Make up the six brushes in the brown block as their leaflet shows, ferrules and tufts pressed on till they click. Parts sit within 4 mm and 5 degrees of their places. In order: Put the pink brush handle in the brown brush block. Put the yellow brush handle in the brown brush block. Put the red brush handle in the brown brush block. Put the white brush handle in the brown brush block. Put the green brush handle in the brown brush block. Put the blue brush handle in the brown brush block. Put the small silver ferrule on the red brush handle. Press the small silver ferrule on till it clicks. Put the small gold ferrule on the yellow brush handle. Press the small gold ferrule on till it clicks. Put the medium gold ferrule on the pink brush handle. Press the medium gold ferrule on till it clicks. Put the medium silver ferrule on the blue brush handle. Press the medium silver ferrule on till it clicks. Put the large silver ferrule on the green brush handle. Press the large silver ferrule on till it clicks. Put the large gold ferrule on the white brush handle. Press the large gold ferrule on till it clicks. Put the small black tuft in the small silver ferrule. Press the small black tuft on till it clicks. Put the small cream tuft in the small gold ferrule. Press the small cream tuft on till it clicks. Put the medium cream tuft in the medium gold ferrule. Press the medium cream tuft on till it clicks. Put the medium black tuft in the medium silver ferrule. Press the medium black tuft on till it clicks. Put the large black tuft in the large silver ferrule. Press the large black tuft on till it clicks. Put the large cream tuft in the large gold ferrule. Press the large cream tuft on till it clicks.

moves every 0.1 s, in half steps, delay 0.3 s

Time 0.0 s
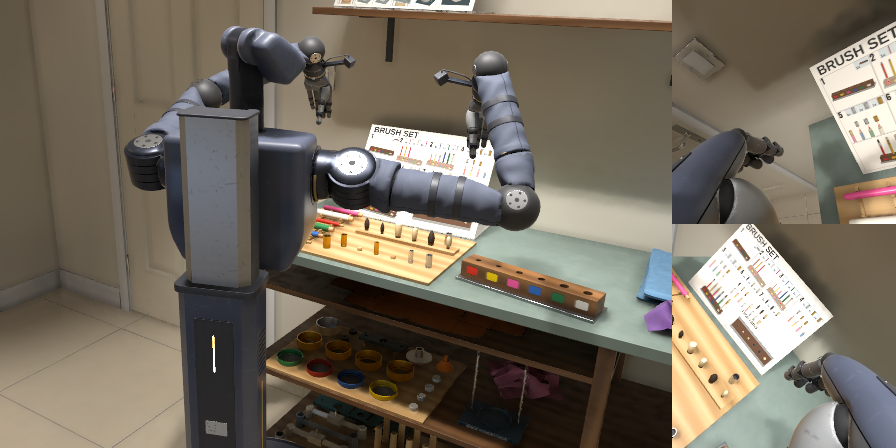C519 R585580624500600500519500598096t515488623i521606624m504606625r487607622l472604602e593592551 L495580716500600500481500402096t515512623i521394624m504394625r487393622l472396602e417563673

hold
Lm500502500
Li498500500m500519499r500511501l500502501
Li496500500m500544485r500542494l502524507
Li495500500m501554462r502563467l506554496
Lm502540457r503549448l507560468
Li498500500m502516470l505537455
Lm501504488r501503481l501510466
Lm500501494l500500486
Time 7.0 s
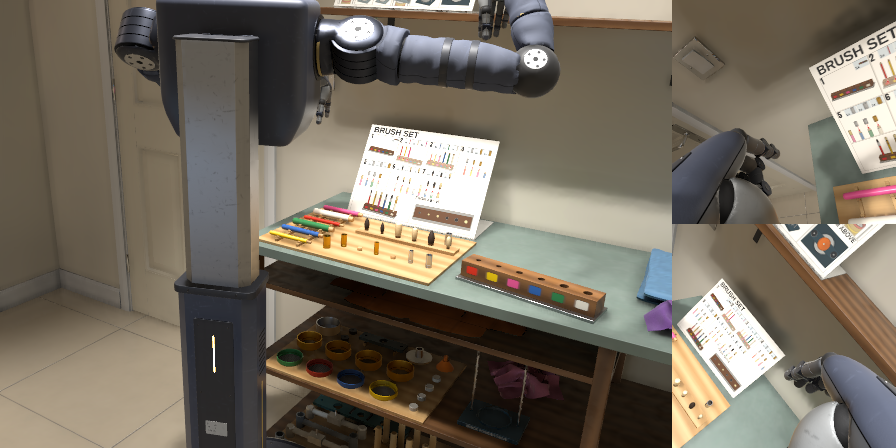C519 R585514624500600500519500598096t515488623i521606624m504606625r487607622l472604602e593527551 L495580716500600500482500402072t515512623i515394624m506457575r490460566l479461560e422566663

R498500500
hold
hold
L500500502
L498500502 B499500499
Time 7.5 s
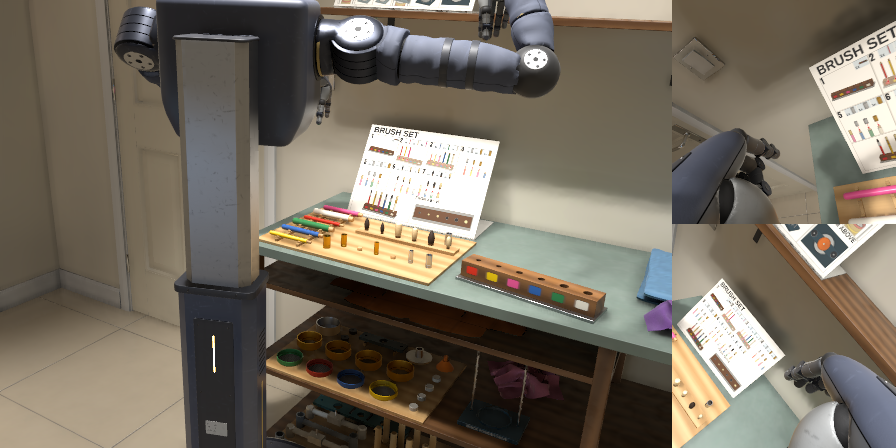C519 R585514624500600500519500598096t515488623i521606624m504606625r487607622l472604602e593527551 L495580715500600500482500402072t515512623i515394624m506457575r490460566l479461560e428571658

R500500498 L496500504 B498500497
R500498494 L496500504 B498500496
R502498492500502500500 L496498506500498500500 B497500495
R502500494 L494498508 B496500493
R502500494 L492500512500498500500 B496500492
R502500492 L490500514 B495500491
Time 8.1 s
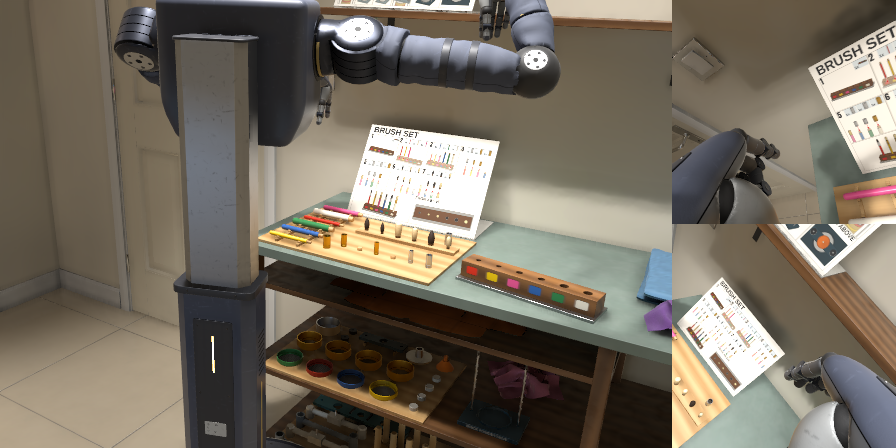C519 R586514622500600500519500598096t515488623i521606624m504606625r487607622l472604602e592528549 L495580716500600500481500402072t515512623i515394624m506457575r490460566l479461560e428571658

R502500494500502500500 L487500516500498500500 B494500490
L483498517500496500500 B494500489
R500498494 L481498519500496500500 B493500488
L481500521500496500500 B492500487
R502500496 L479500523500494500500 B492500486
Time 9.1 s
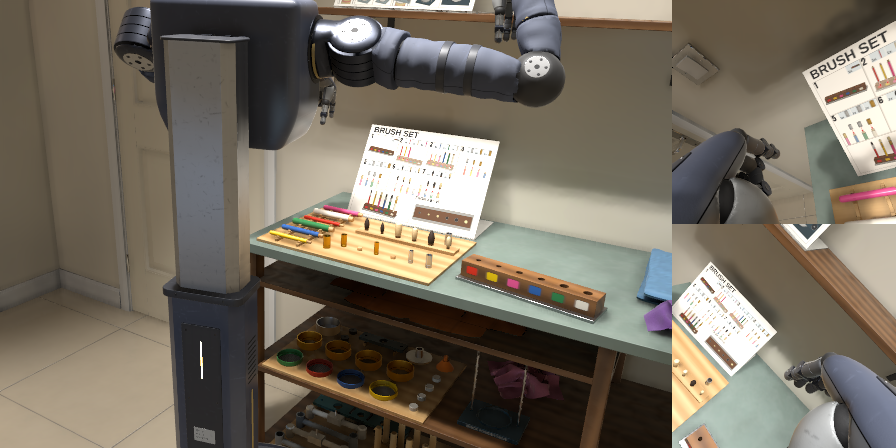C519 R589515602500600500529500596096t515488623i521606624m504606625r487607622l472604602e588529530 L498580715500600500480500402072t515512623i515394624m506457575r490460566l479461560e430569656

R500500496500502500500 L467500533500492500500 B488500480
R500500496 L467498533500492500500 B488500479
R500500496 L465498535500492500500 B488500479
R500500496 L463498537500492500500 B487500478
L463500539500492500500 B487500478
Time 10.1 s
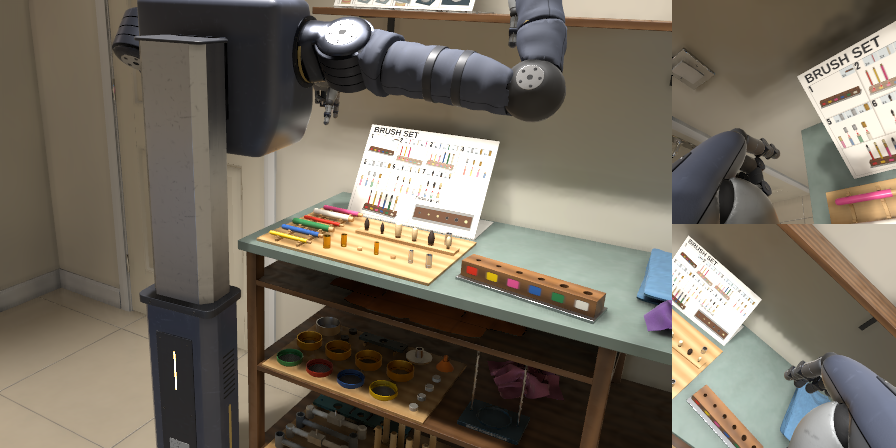C519 R589515567500600500545500590096t515488623i521606624m504606625r487607622l472604602e577530498 L501580715500600500478500402072t515512623i515394624m506457575r490460566l479461560e433566652

R500500500 L457502543500490500500 B485500475
R500500498 L457500543500490500500 B486500475
L455498544500490500500 B486501475
R500500500 L455500544500490500500 B485501474
L453500544502490500500 B485501475
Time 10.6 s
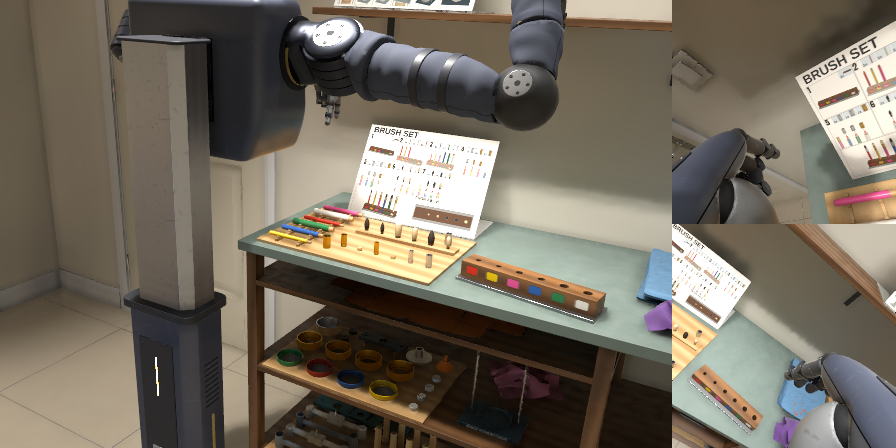C519 R587514546500600500553500585096t515488623i521606624m504606625r487607622l472604602e568530479 L502580714500600500478500402072t515512623i515394624m506457575r490460566l479461560e434564650

R498498500 L452500546502490500500 B485500476
R498498502 L450498546500490500500 B485500476
L452498546500490500500 B485500476
L457500543500490500500 B486500475
L459500541500490500500 B486500476
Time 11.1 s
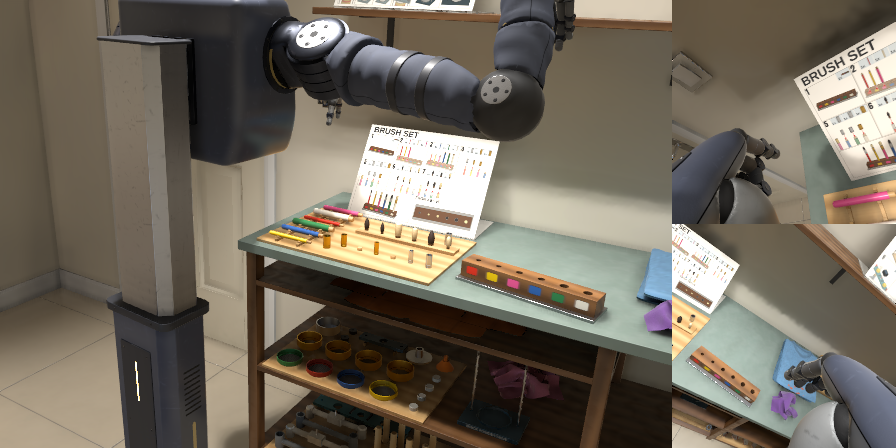C519 R582514526500600500561500579096t515488623i521606624m504606625r487607622l472604602e557530461 L502580714500600500478500402072t515512623i515394624m506457575r490460566l479461560e435563647

L457500541500490500500 B486501476
L455500542502490500500 B486500477
R498500502 L455500542502490500500 B487500478
R498500504 L453500542500490500500 B487500478
L459500539500492500500 B487501477
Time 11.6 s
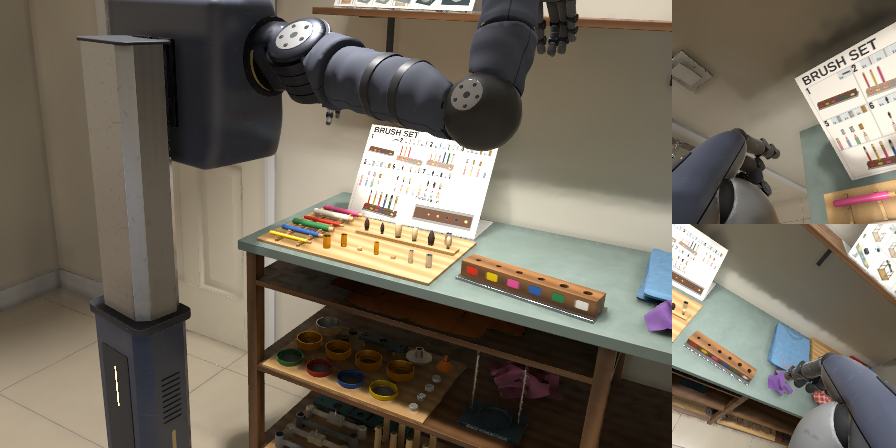C519 R576514507500600500568500573096t515488623i521606624m504606625r487607622l472604602e545530444 L502580715500600500478500402072t515512623i515394624m506457575r490460566l479461560e436560645

R500500502500498500500 L459500537500492500500e478490515 B487500479
R500500502 L459500535500492500500e478490515 B488500481
R500500504 L455500538500490500500e478492513 B489500481
L463502535500492500500 B489500480
R502500504 L465500535500492500500 B489500482
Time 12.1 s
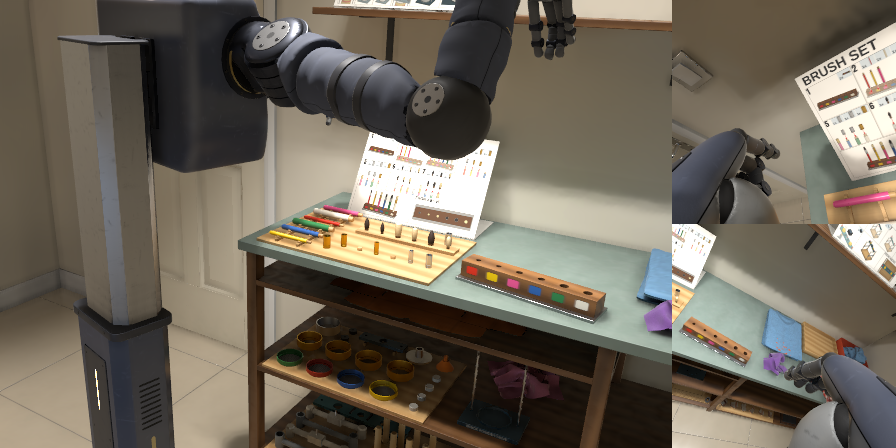C519 R569514490500600500574500567096t515488623i521606624m504606625r487607622l472604602e533530430 L502580714500600500478500402072t515512623i515394624m506457575r490460566l479461560e436558643

R502500504 L465500531500492500500 B490500483
R500500504500498500500 L465498529500492500500 B491500484
R500500504 L467500529500494500500 B491500485
R502498506 L467500527500494500500 B492500487
R502498506 L469500525502494500500 B493500488
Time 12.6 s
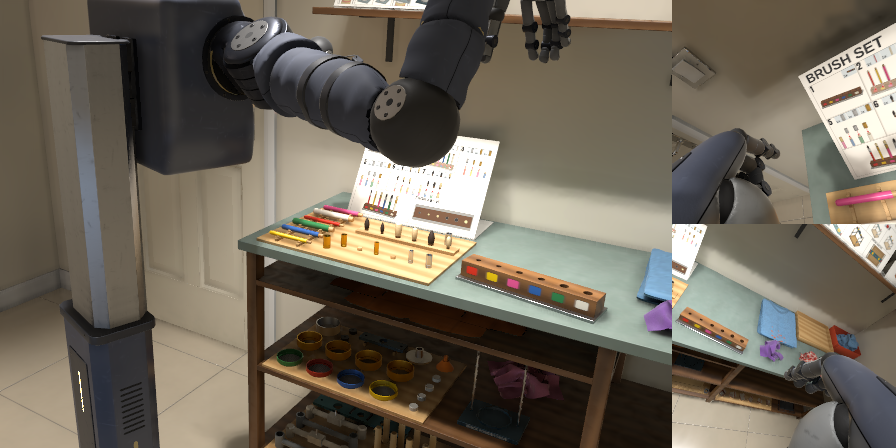C519 R562514478500600500578500562096t515488623i521606624m504606625r487607622l472604602e522529419 L501580715500600500479500402072t515512623i515394624m506457575r490460566l479461560e436556642

R502500506 L471500525502494500500 B493500488
R502500504500498500500 L477502521500494500500 B493500489
R500500504 L477500517 B494500490
R500500504 L477498517500496500500 B495500492
R502500506 L479500517500496500500 B496500493
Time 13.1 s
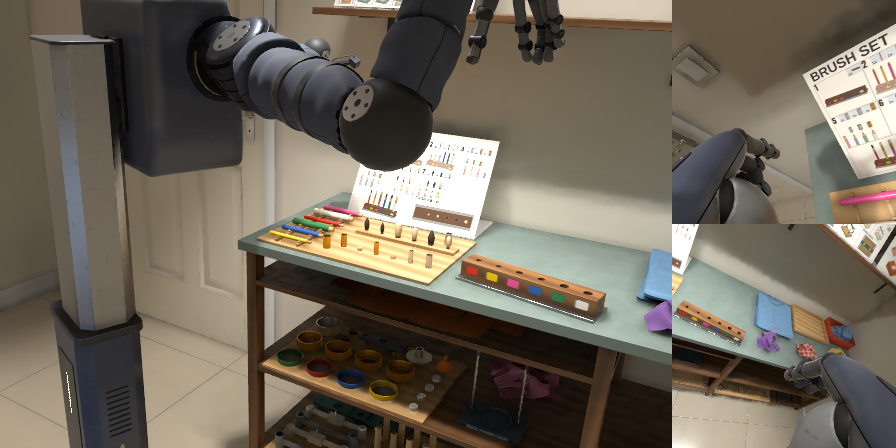C519 R557514470500600500581500559096t515488623i521606624m504606625r487607622l472604602e514529412 L499580716500600500480500402072t515512623i515394624m506457575r490460566l479461560e435555641

R502500508 L482502515500496500500 B497500494
R502500508500498500500 L484502513 B497500495
R502500506 L486500508500498500500
R502500504 L486500506500496500500 B499500498
R502500504 L488500502
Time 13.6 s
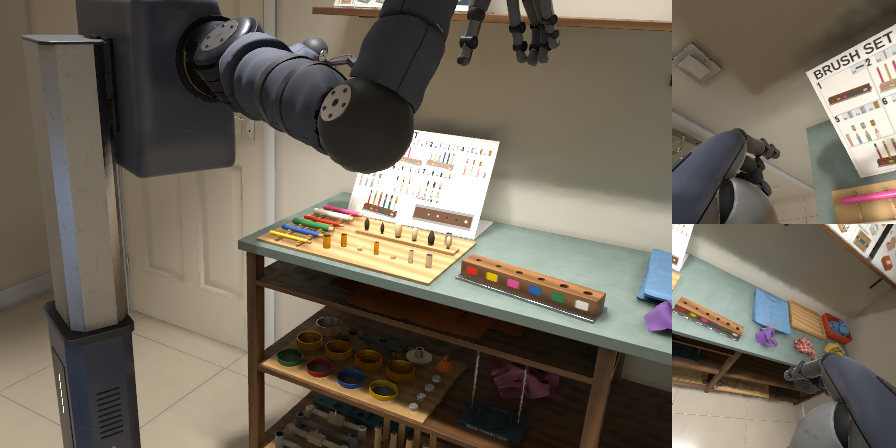C519 R554514465500600500582500557096t515488623i521606624m504606625r487607622l472604602e509528408 L497580716501600500481500402072t515512623i515394624m506457575r490460566l479461560e434554640

R502500504500498500500 L494500492
L494500490 B500500499
R500500500500500500500 L492500494 B501500498
R498500496 L488500498 B502500496
R498500496 L488500500 B502500494
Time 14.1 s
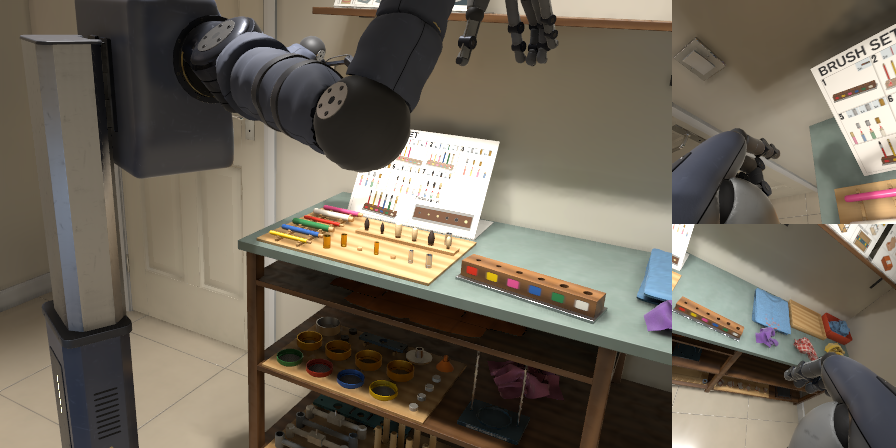C519 R554514465500600500582500558096t515488623i521606624m504606625r487607622l472604602e509528408 L495580716500600500482500402072t515512623i515394624m506457575r490460566l479461560e433555640

R498500494500502500500 L486500502 B502500493
R498500494 L482500503500498500500 B503500492
R496498494 L476500503500496500500 B503500491
R498498494 L472500503 B504500489
R498500494500502500500 L468498505500496500500 B504500488
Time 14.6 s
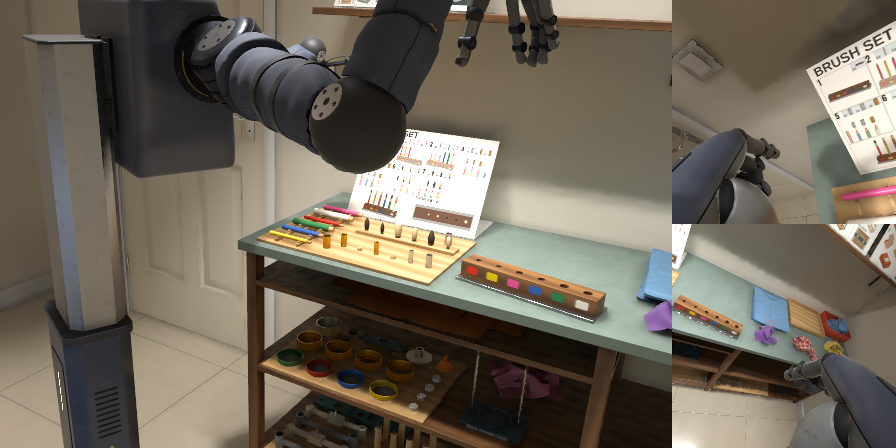C519 R553515462500600500583500556096t515488623i521606624m504606625r487607622l472604602e507528406 L496580715500600500480500402072t515512623i515394624m506457575r490460566l479461560e433558641

R498500494 L464500505 B505500487
R498500496 L460502505500496500500 B505500486
R498500496 L454500508500494500500 B505500485
R498500496 L452500510500494502500 B505500484
R496500496500502500500 L448500510500494502500 B506500483
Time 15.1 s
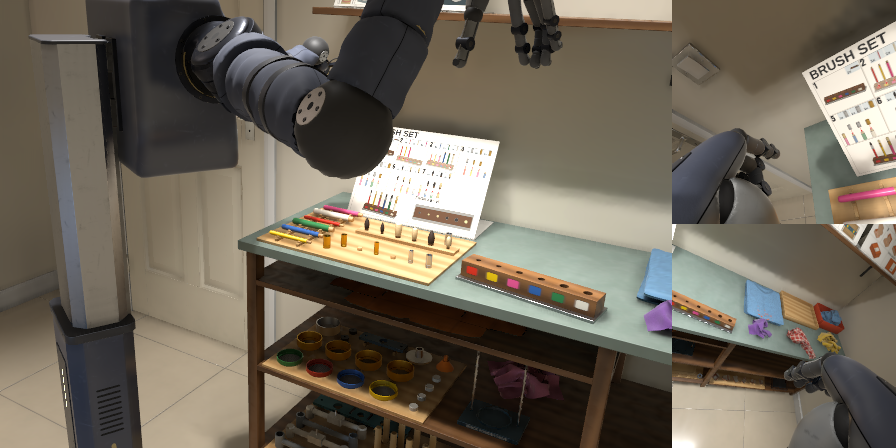C519 R552514457500600500586500552096t515488623i521606624m504606625r487607622l472604602e504529404 L498580714501600500479500402072t515512623i515394624m506457575r490460566l479461560e434560643

R498500496 L446500510498494500500 B507500482
R498500496 L442500510498494500500 B507500481
R498500496 L438500512500492500500 B507500480
L436500512500492500500e446506508 B507500479
R498498496500502500500 L432500512500492500500 B507500479
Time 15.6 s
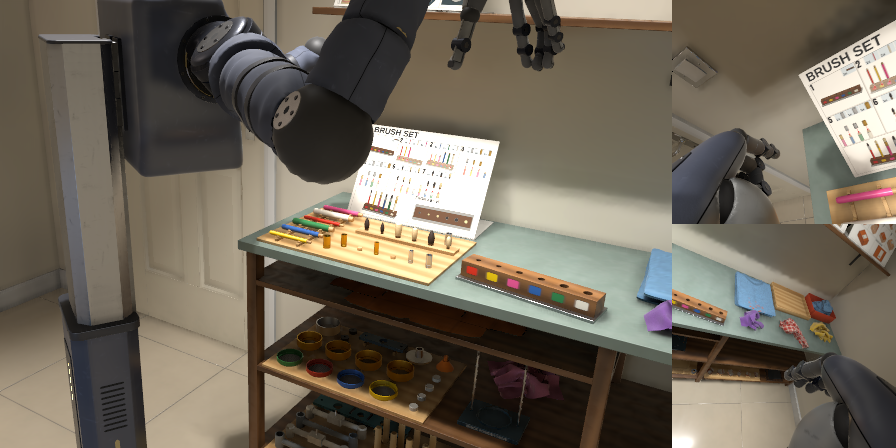C519 R550514450500600500589500545096t515488623i521606624m504606625r487607622l472604602e499529401 L500580714500600500479500402072t515512623i515394624m506457575r490460566l479461560e435563645

R498498496 L428500512500492500500 B507500478
R498500498 L426500513500492500500 B508500477
R498502498 L426500515498492500500 B508500477
R498500498 L424500515498490502500 B508500477
R498500498 L422500515500490502500 B509500476
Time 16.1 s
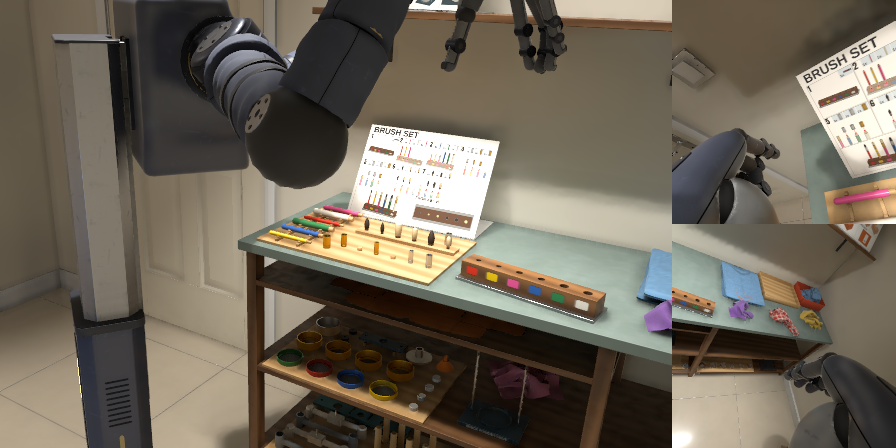C519 R547514441500600500593500537096t515488623i521606624m504606625r487607622l472604602e493530397 L501580713501600501478501402072t515512623i515394624m506457575r490460566l479461560e434565648

R498500498 L422500515500490500500 B509500475
R500500498 L423500517500492500500 B508500475
L419500517500492500500 B508500475
L417500517500490500500 B509500475
R498500500 L417498517500490502500 B509500475
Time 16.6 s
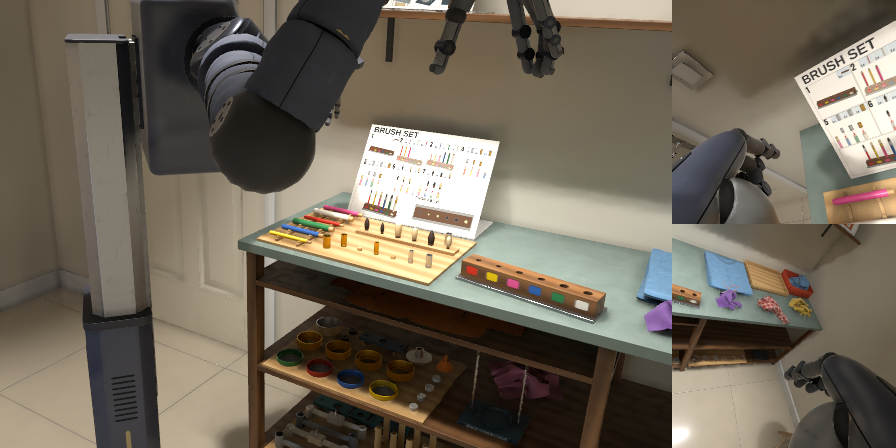C519 R543514431500600500596500528096t515488623i521606624m504606625r487607622l472604602e483530393 L502580713501600500478500402072t515512623i515394624m506457575r490460566l479461560e434567650

R500500500 L419500517500490502500 B509500475
L419500517500490502500 B509500475
L417500517498490502500e454508488 B509500475
L417500517498490500500e456508488 B508500476
R500500500 L419500517500490500500e457510485 B508500476
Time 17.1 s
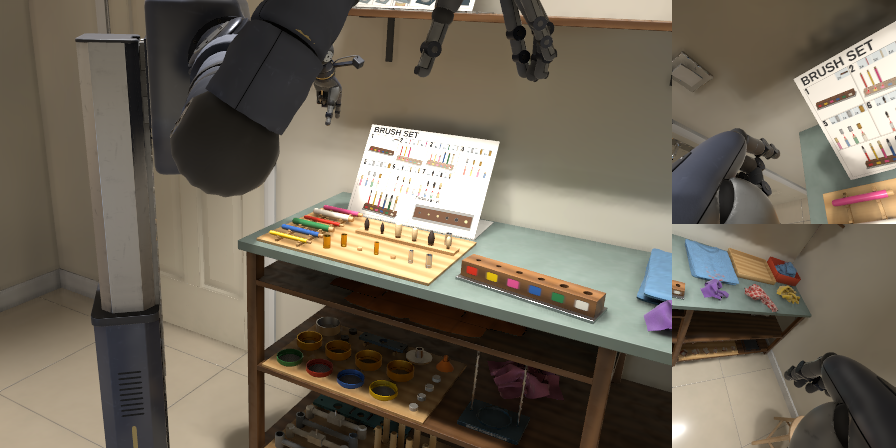C519 R539514423500600500598500520096t515488623i521606624m504606625r487607622l472604602e477530391 L502580713501600501477501403072t515512623i515394624m506457575r490460566l479461560e436568650

L419500517500490502500e461512483 B508500476
L421500517500490502500e463510483 B508500477
R502500502 L423500517500490500500e465510483 B508500477
R502500502 L425500517500490500500e467512483 B508500478
R502500502 L426500515500490502500e469510485 B508500478
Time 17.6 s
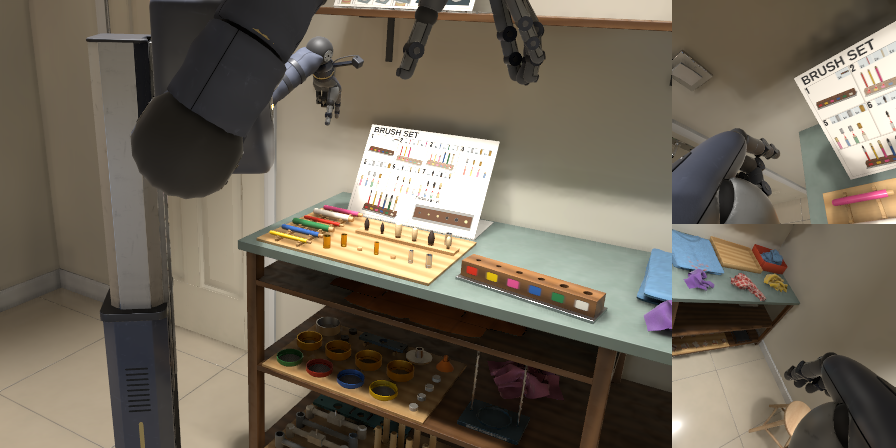C519 R533514415500600500599500510096t515488623i521606624m504606625r487607622l472604602e469530388 L502580713501600500477500403072t515512623i515394624m506457575r490460566l479461560e440571647

R502500502 L426500515500490502500e469508485 B507500479
R502500502 L428500514500492502500 B507500480
R502500502 L430500514500492500500 B507500481
L432500514500492500500 B507500481
R504500502 L436502512500492502500 B506500482
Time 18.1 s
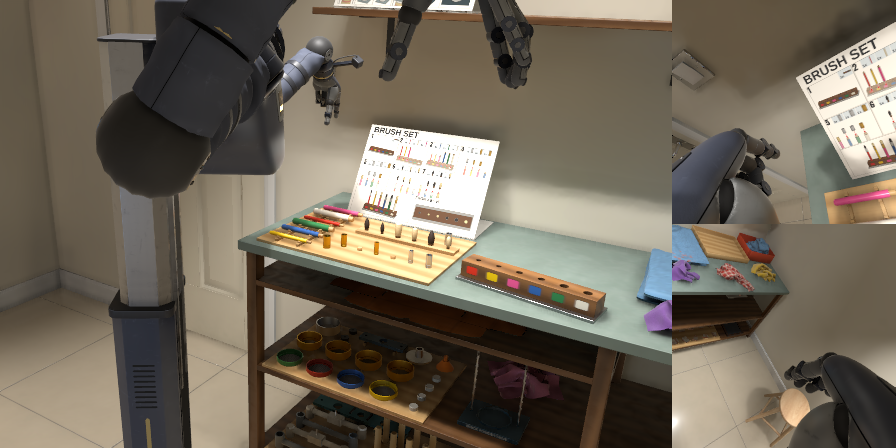C519 R529514409500600500600500502096t515488623i521606624m504606625r487607622l472604602e462530387 L501580714501600500478500402072t515512623i515394624m506457575r490460566l479461560e445574643

R504500502500498500500 L440500512500492502500 B506500484
R504500502 L442500512500492500500 B505500485
R504500502 L444500512500494500500 B505500485
R502500502 L448500510500494500500 B505500486
R502500502 L454500508500494500500e478500495 B504500488
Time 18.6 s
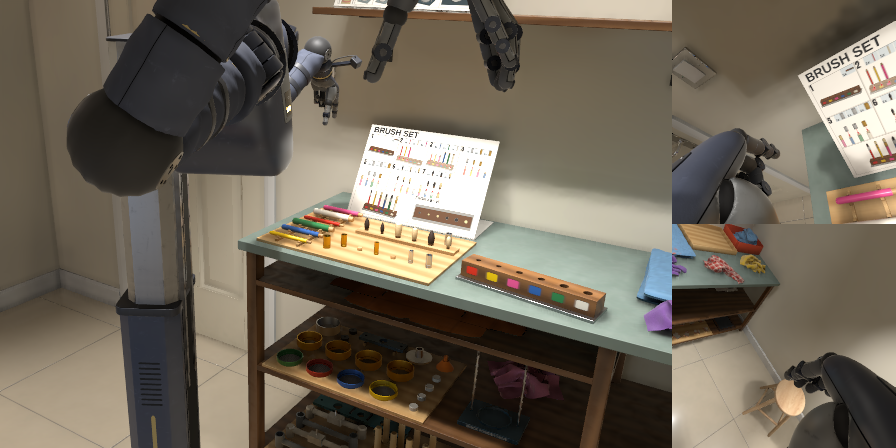C519 R525514404500600500600500496096t515488623i521606624m504606625r487607622l472604602e457529386 L500580714500600500479500402072t515512623i515394624m506457575r490460566l479461560e451576640

R506500504500498500500 L458500507500494502500 B504500489
R506498504 L458500509500494502500 B504500491
L464500509500496500500 B503500492
R504500502 L468500507500496500500 B502500493
R504500502500498500500 L472500505 B502500493
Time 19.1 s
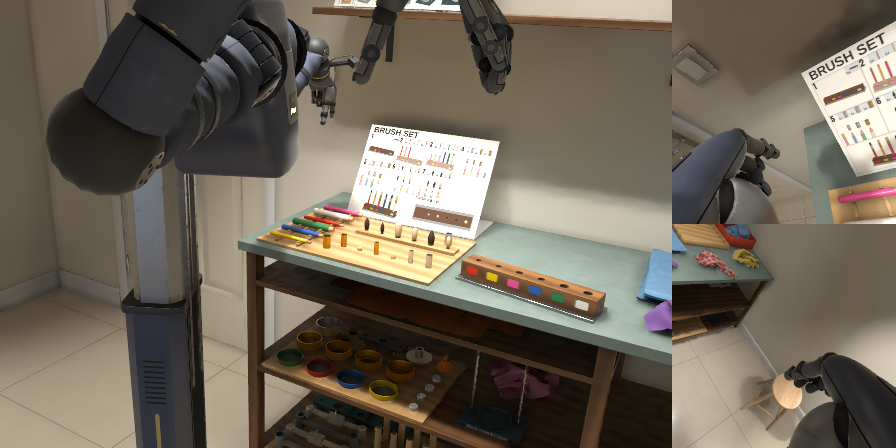C519 R522514401500600500600500492096t515488623i521606624m504606625r487607622l472604602e453529386 L498580714500600500479500402072t515512623i515394624m506457575r490460566l479461560e453577638

R504500504 L476500505500496500500 B502500495
R504500504 L482500503 B501500497
R506500504 L486500502 B501500498
R506500502500498500500 L488500502500498500500
R504500502 L490500502
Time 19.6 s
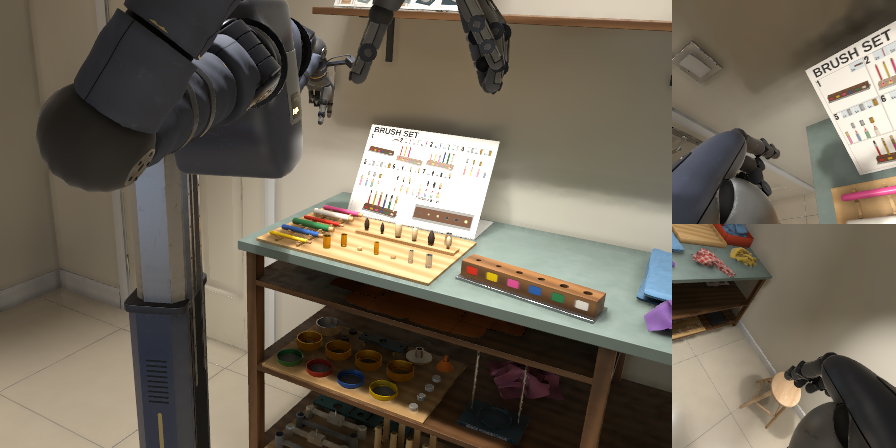C519 R522514400500600500600500490096t515488623i521606624m504606625r487607622l472604602e451528386 L496580715500600500481500402072t515512623i515394624m506457575r490460566l479461560e455577636

R504500502 L492500500
L496500500
hold
L500500502
hold
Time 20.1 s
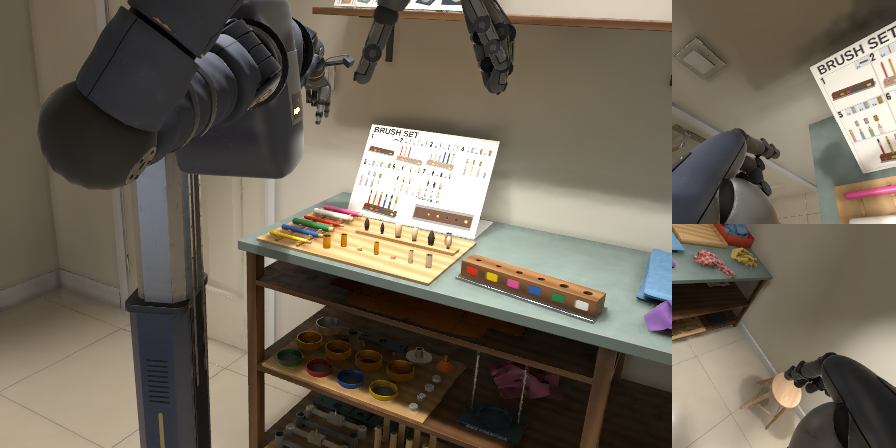C519 R523514400500600500600500491096t515488623i521606624m504606625r487607622l472604602e452528386 L494580715500600500481500402072t515512623i515394624m506457575r490460566l479461560e455578636

L502500500
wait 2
L512526502500502502500t500496501i500504501
L524554505502504506500t500488502i500511502
L532578505504508512500t500489501i500512501
L536590505509514518500t500488500i500513500
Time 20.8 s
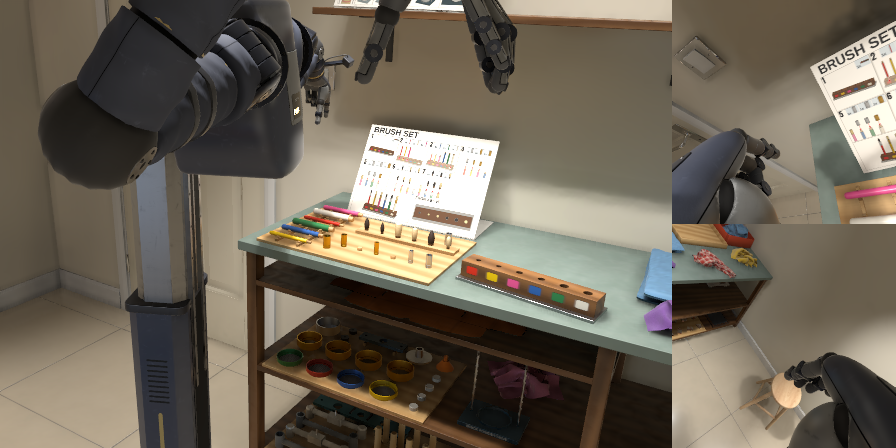C519 R523514400500600500600500491096t515488623i521606624m504606625r487607622l472604602e452528386 L494580716500600500482500402072t515512623i515394624m506457575r490460566l479461560e455577636

L538598505509518524500t500490500i500511500
L540600505511518526500t500489500i500512500
L540600505511518526500t500488500i500512500
L538602505511520526500t500490500i500512500
L538602505511520526500t500490500i500510500
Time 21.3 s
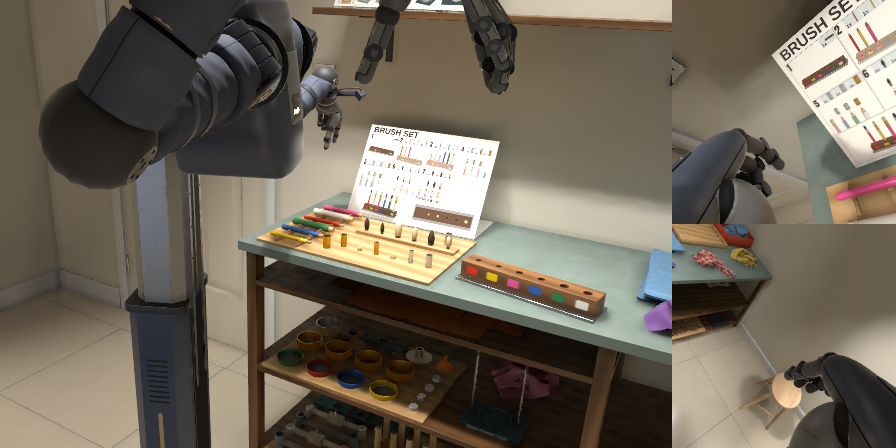C519 R523514400500600500600500491096t515488623i521606624m504606625r487607622l472604602e452528386 L502601717487599505472501404046t515496625i515413625m506457575r490460566l479461560e456582632

L536602505511518526500t500491500i500505500
L532594503511516522500t500498499i500505499
L526584503509514516500t501481495i502522494m500500497r500499498l500500498
L520568501504510510500t500498500i500503500m500500499r500499500l501500500
L512550502504506508500t501484496i502513496m500500498r500500498l500500499
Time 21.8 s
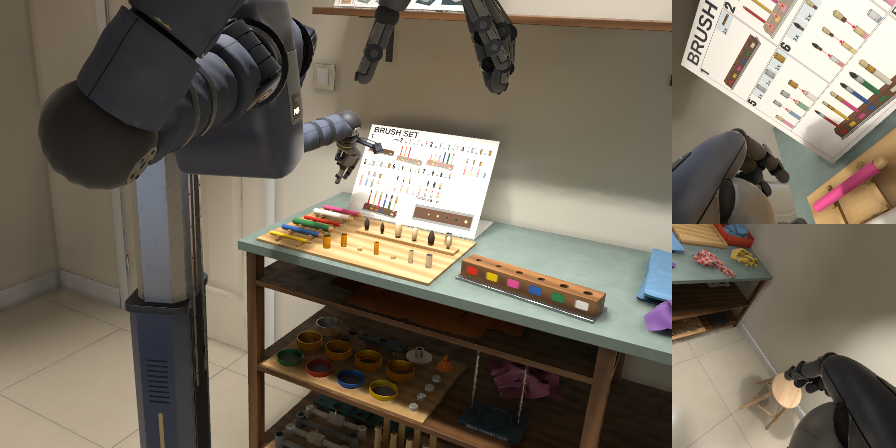C519 R523514400500600500600500491096t515488623i521606624m504606625r487607622l472604602e452528386 L512628719465592519455501411022t515480625i516429626m506457575r490460566l479461560e462585631

L506526502t499506502i498489503m500500502r500500501l500500501
L502508500
Li498489502
Li500496500
L500502500t500498500i500501500
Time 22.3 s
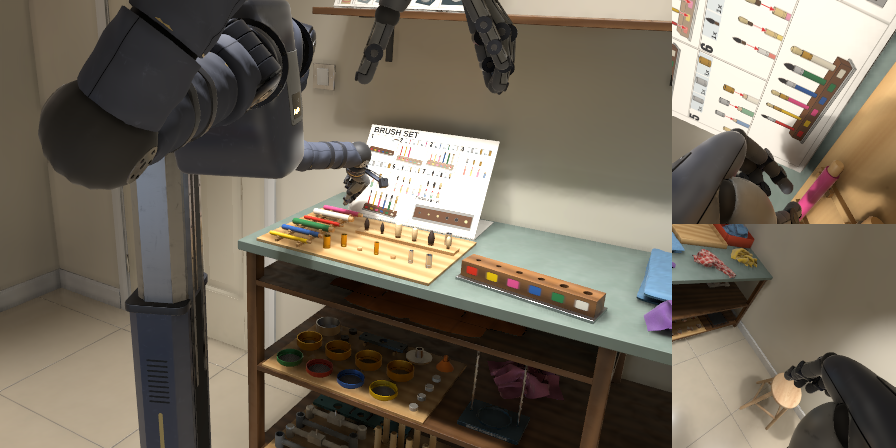C519 R523514400500600500600500491096t515488623i521606624m504606625r487607622l472604602e452528386 L516645720457586526448500415007t515469623i516438624m506457574r490460565l479461559e469587630

L500514500t501493499i501506499m500500498r500500499l500500499
L500528498t501498500i500502500m500500499r499500500l501500500
L500532498t500497500i500502500
L500526498t500497500i500502500m500500498r500500498l500499498
L500518500t500499500i500501500m500500501r501500500l500499500
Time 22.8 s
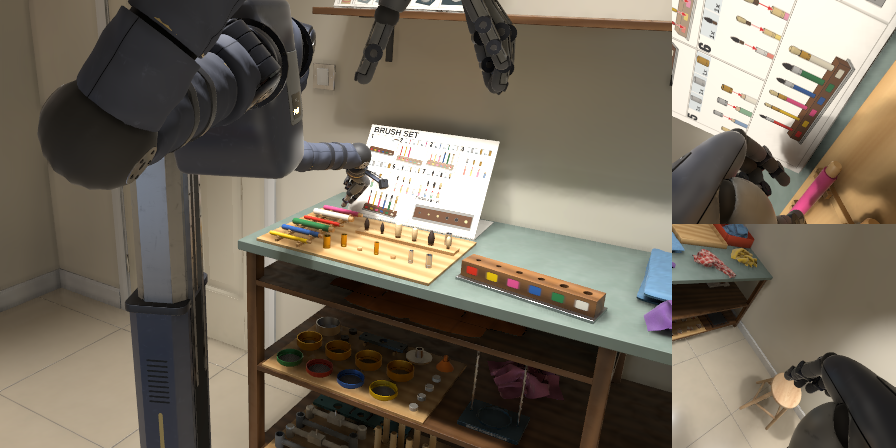C519 R523514400500600500600500491096t515488623i521606624m504606625r487607622l472604602e452528386 L516646720457587526448500415012t515472624i515433625m506457574r490460566l479461560e470587630

L498512500t500502500i500499500r500500501l500500501
hold
L500502500
Lt500496500i500503500
hold
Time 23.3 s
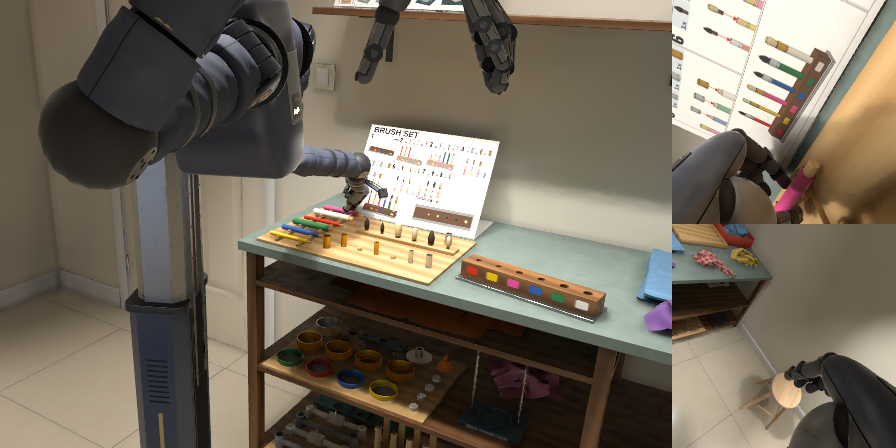C519 R523514400500600500600500491096t515488623i521606624m504606625r487607622l472604602e452528386 L516652720457587526448500415009t515470624i516435625m506457574r490460566l479460559e472588629

Lt500496500i500504500
Lt500496500i500504500
Li500504500
Lt500499500i500499500
Lt500497499i500504499m500500499r500500499l500500499
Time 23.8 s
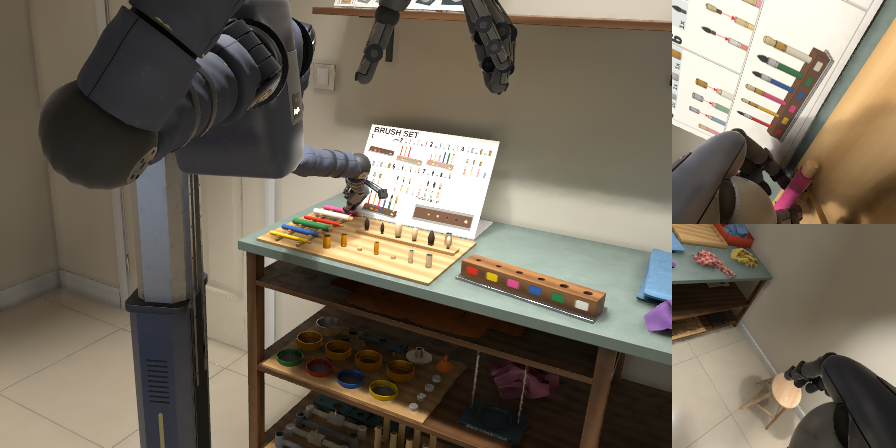C519 R523514400500600500600500491096t515488623i521606624m504606625r487607622l472604602e452528386 L516652720457587526448500415005t515467624i516437625m506457574r490460566l479461560e472588629

Lm500500497r500500497l500500497
L500498500t500496499i500506499
L500488500i501505499m500500497r500500497l501500497
L500474500m500500497r500500497l501499498e484494507
L500456500m500500497l501499498
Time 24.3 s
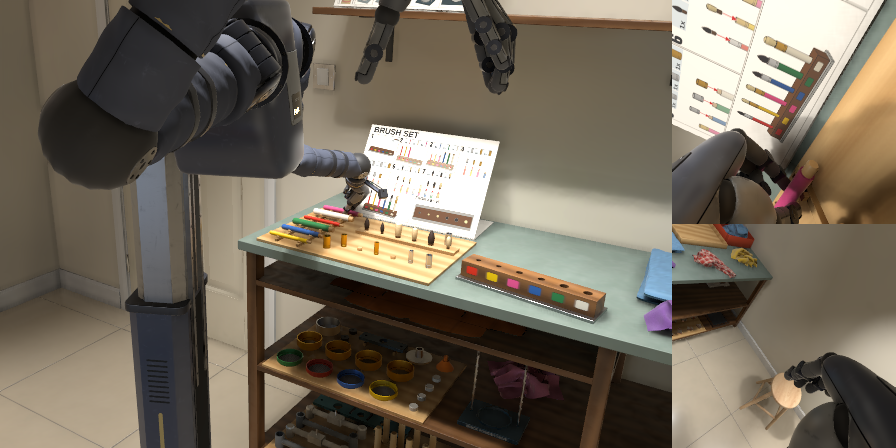C519 R523514400500600500600500491096t515488623i521606624m504606625r487607622l472604602e452528386 L516652720457587526448500415003t515466624i515439626m506457573r490460565l478461559e472588629

L500448500t500495499r500499498
L500464500
L500486500
L500498500
hold
